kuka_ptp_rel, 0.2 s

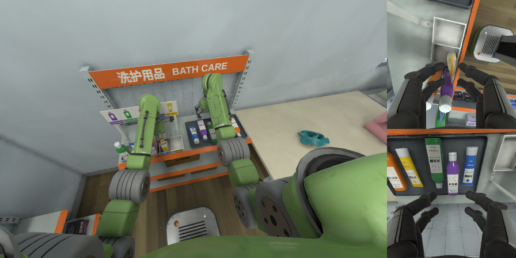R joints 1 11 62 41 134 128 43, 632 -204 190, 21 0 -98, -1 100 0, 55, tips 18 -36 147, 18 36 147, -18 36 147, -18 -36 147. L joints -15 -1 74 37 55 -142 80, 534 78 157, 0 0 -100, -99 -17 0, 26, tips 18 21 147, 18 -21 147, -18 -21 147, -18 21 147. Torso joints 800. Base. Camera 107 -16 774, 58 -13 -80, -21 -98 0

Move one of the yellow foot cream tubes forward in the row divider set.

R: PTP_REL {A1 0.01, A2 -0.05, A3 0.04, A4 0.03, A5 0.00, A6 0.01, A7 -0.02}
R: GRIP(55.4)
L: PTP_REL {A1 -0.03, A2 -0.23, A3 -3.24, A4 1.58, A5 -2.69, A6 3.67, A7 -2.65}
